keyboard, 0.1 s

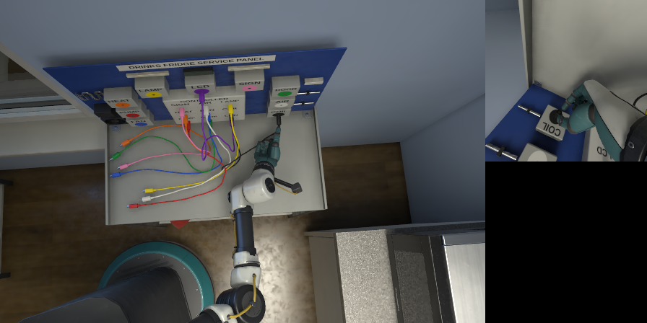R 107 1185 303, 23 -1 97, 2 100 1, 6, tips 15 29 124, 17 55 122, 6 44 74, -10 40 66, -21 39 59. Base. Camera 1270, 0 98 18, 100 0 0

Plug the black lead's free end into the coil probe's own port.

> z9 index -1 4 0
